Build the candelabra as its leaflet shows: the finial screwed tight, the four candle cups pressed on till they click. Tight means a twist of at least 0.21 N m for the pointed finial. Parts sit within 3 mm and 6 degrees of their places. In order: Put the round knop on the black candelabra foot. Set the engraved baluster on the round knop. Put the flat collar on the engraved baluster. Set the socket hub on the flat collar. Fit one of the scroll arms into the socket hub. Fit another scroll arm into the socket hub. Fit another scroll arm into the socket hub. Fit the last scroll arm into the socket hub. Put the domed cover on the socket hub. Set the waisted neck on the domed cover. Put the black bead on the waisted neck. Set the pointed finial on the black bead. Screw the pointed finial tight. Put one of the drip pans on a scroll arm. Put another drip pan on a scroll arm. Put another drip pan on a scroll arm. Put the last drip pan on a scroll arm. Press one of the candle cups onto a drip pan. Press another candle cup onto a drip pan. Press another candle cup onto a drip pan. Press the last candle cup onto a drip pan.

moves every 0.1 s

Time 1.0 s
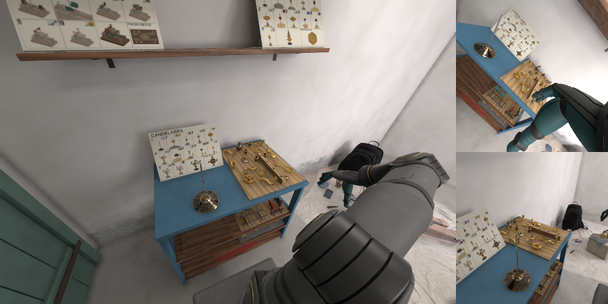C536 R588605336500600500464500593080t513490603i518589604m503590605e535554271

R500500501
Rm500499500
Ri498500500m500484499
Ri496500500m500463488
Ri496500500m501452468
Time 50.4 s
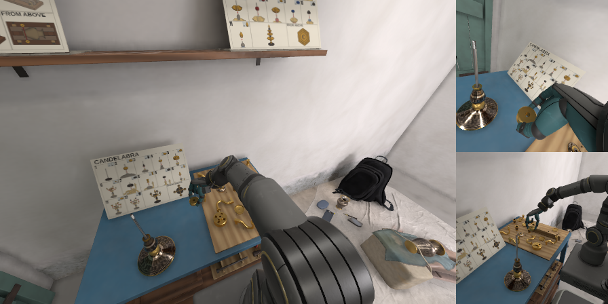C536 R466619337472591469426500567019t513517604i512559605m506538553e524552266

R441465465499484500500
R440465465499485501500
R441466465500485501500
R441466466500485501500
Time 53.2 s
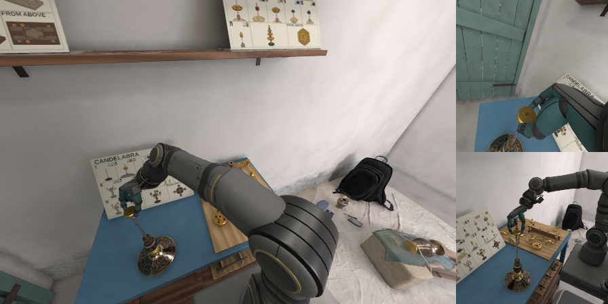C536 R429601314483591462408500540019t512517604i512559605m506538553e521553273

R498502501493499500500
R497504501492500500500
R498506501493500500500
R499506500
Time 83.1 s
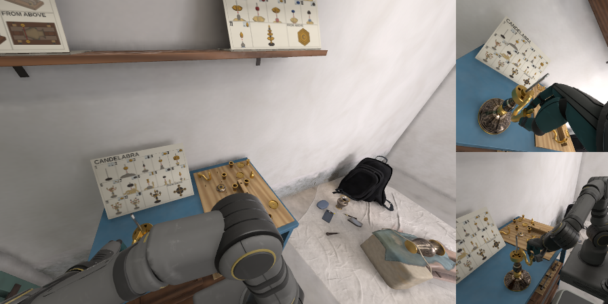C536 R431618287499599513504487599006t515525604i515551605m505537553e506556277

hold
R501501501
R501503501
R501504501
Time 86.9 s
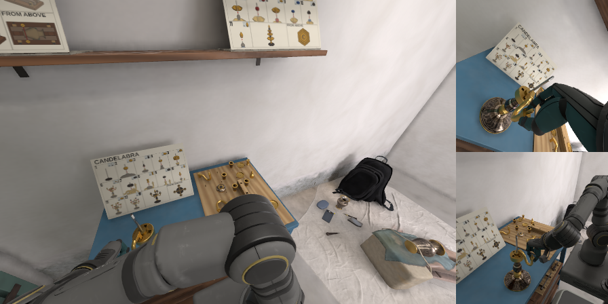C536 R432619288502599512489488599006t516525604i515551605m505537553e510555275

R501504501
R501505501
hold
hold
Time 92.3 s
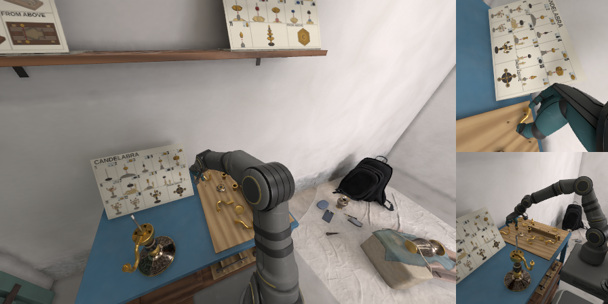C536 R465640388517597520418503558021t513516604i513563605m505537562e521562305

R524519567501484495500
R523519565502484495500
R522517560502486496500
R519515552502487497500
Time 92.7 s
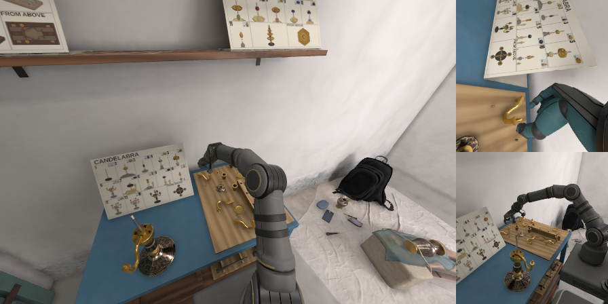C536 R471646408519595523410507544021t513516604i513563605m505537562e525576321

R515512540502491498500
R509507524
R505503511501497499500
hold
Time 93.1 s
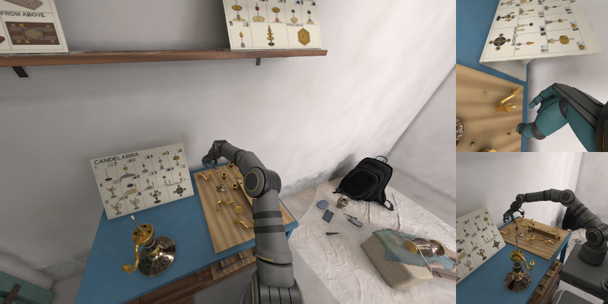C536 R474648416519595526408508538021t513516604i513563605m505537562e526586328

hold
hold
hold
hold
hold
R500500499
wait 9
R495510496500501500500
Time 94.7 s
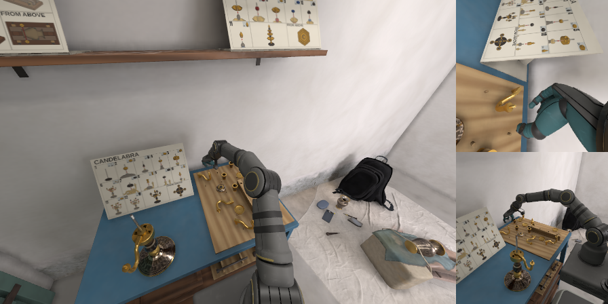C536 R474648415519595526408508537021t513516604i513563605m505537562e526586328

R491521493
R490528492
R493529494
R496524496500500501500
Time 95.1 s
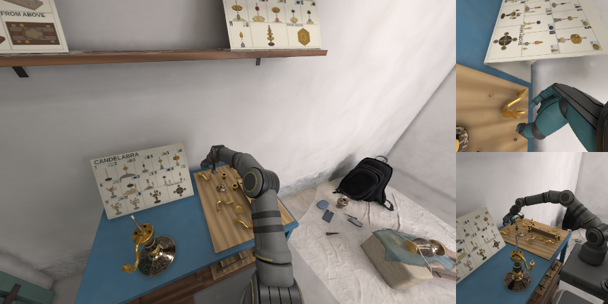C536 R472655414519595526408508538021t513516604i513563605m505537562e525587328

R498519498
R499512499
hold
hold
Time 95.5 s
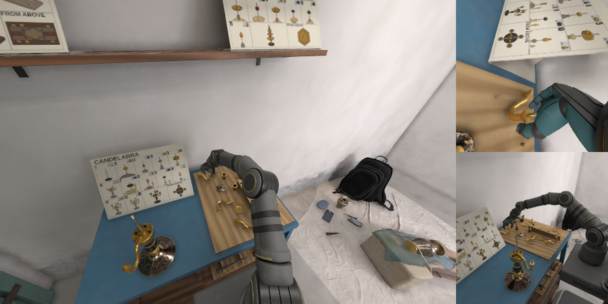C536 R471660413518595526408508538021t513516604i513563605m505537562e525589329

hold
hold
R500500499
R500500498
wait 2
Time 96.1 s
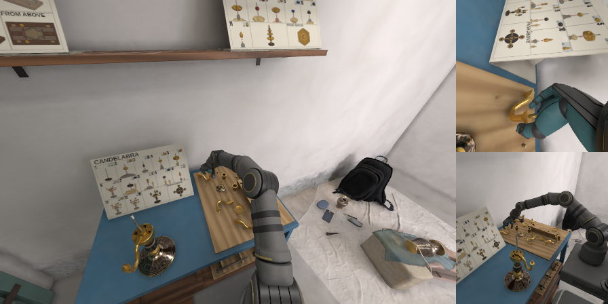C536 R471660412518595526408508538021t513516604i513563605m505537562e525588329

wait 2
Rt500505500i500496500
hold
Rt500505500
Rt500504500i500496500
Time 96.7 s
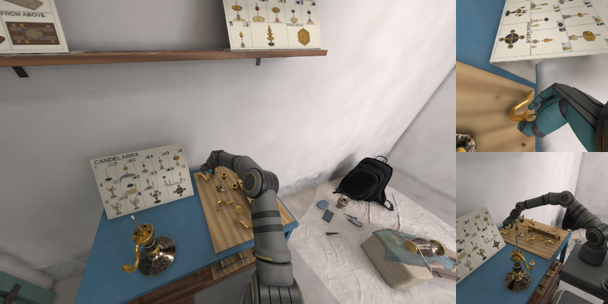C536 R471660412518595526408508538015t513520604i513559605m505537562e525588329

Rt500504500
Rt500504500i500496500
Rt500499500i500496500
Ri500496500
Ri500496500
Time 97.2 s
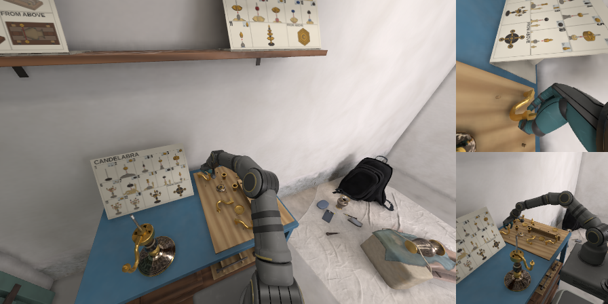C536 R471660412518595526408508538011t513522604i513554605m505537562e525588329

Ri500496500
Ri500496500
Ri500495500
Rt500505499i501496499
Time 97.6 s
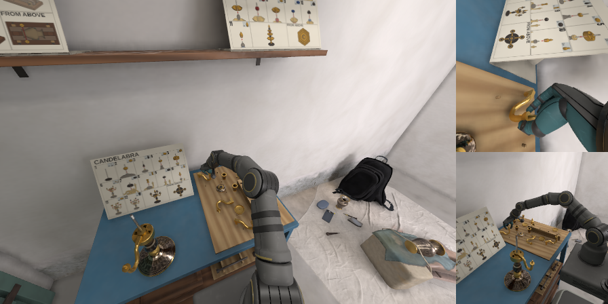C536 R471660412518595526408508538010t513520605i513550606m505537562e525588329

Rt501515496i502488495m500500498
Rt501517495i502487494m500500497
hold
R500489497t501516496i502486495m500500497
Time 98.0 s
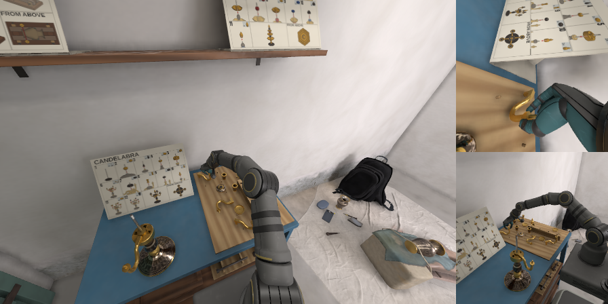C536 R471660412518595526408508538007t513523604i513550605m505537560e525588329

R501472491500498501500m500500497
R501458480501496501500i503484494
R501454465501493502500t502516495i503483493m500500497
R499457453501491503500t502518494i503480491
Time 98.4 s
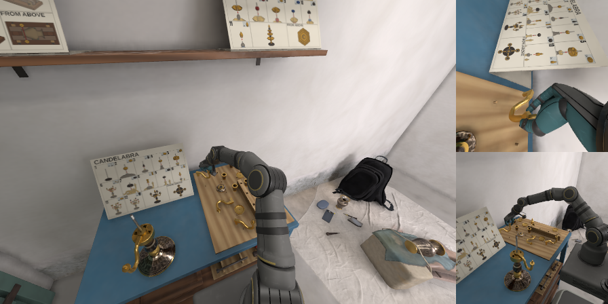C536 R471649406516595527406506534007t513524604i513550605m506537556e528581324

R498461446501490504500t503521493i504478490m500500498
R494464444501490504500t503523491i503476488m500500498
R488466444501490504500t505524490i499476487m500500498
R476471450500489503500t508524490
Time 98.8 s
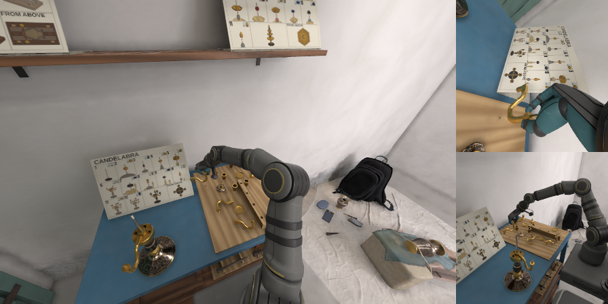C536 R469638390509595530403501524005t510525604i515549605m506537554e534569313

R461477461500489503500i503477488m500501498
R459485474500491503500
R469491486
R485496494500497502500
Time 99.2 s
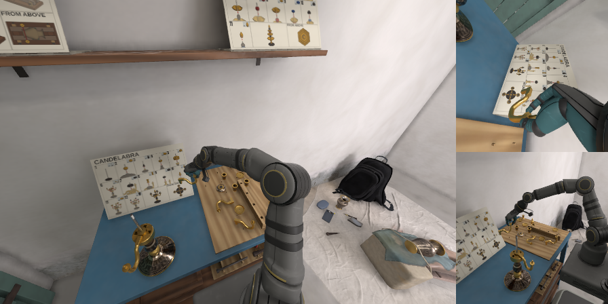C536 R458633381504595531401499516006t513524604i514549605m506538552e533566310

R495498498
hold
R500499500
hold
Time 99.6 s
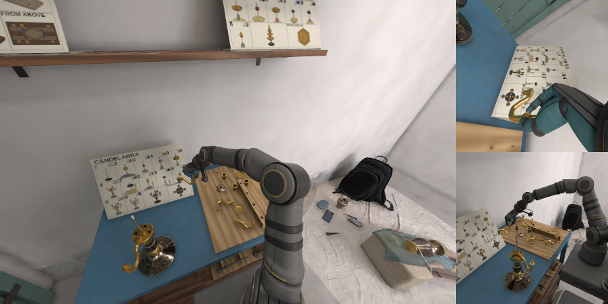C536 R457633381503595531401498515006t514524604i514549605m506538552e533566310

B496500500
B485501500
B468503501
B453504501
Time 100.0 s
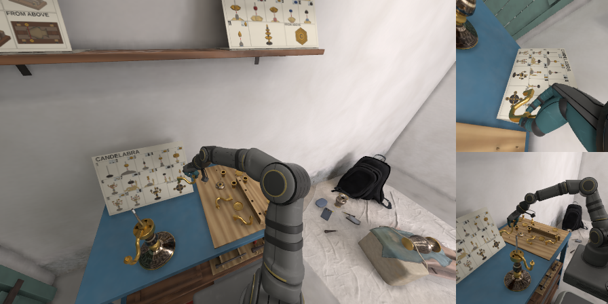C536 R460637379503595531401498515006t515524604i514549605m506538552e535569309

B444505502
B441505501
B445504501
B456503501
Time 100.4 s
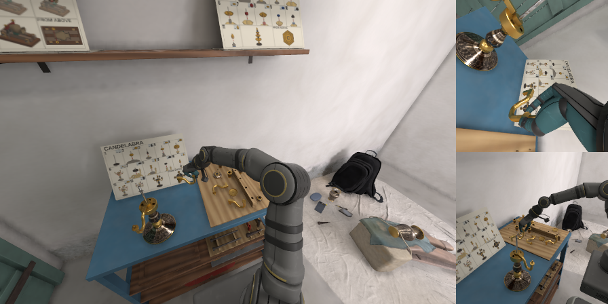C535 R457628379503595531401498516006t515524604i514549605m506538552e532561310

B471502501
hold
hold
hold
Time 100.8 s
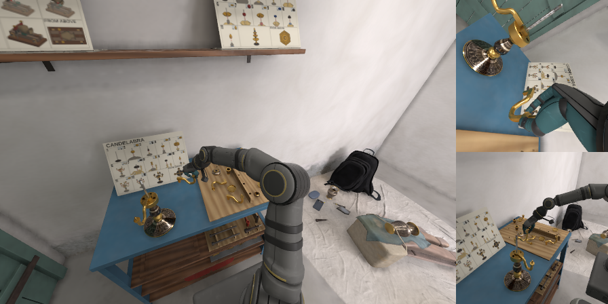C535 R460631383503595531401498515006t515524604i514549605m506538552e536564312

hold
hold
hold
R493489483500496502500
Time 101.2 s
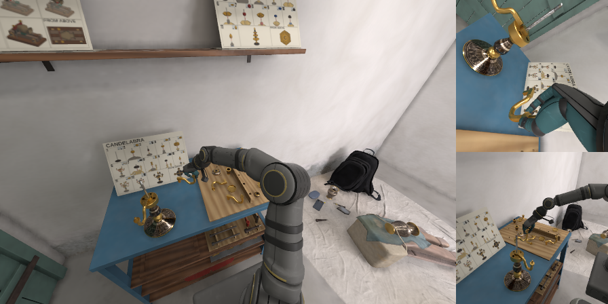C535 R460631382503595531401498515006t515524604i514549605m506538552e536564311

R486478465500492503500
R480468449500488504500
R478465443500487505500t502525490
R477465443500487505500
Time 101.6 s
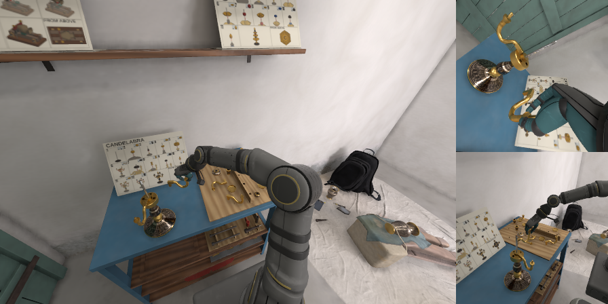C535 R454622368495595531400494504006t515524604i514549605m506538552e538560305

R478467445500487505500
R481476451499489504500
R484486459499491503500
R490494473
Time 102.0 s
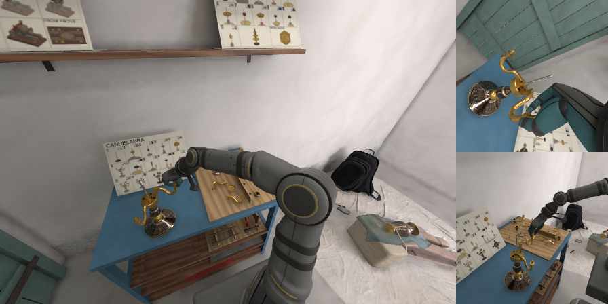C535 R448615353488595530401490492006t514525604i514549605m506538552e540556297

hold
hold
hold
hold
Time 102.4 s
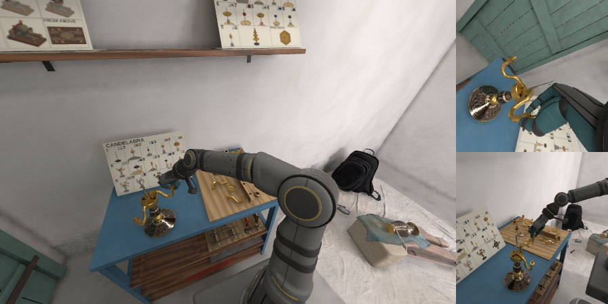C535 R447615351487595530401490491006t514525604i514549605m506538552e540556296

hold
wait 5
R497504503500500498500
R495508505501500496500
R494509505
